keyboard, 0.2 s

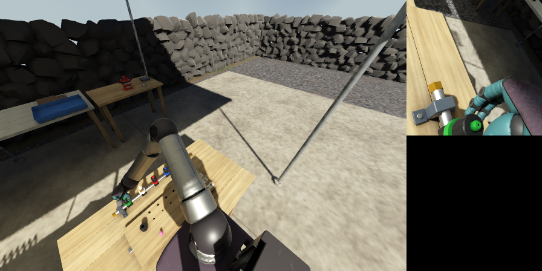R -461 817 337, 2 100 0, -100 2 4, 25, tips 15 25 124, 24 66 125, 6 65 125, -10 40 58, -21 40 52. Base. Camera 887, 0 68 74, 100 0 0

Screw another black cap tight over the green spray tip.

> e23 x15 ring 0 1 -1
